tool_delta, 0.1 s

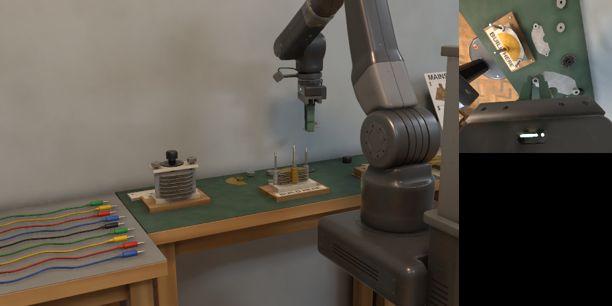R 216 327 1565, 1 100 0, -7 0 100, 13. Base. Camera 494, -1 25 97, 100 3 0

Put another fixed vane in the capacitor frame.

R544469500501501538487
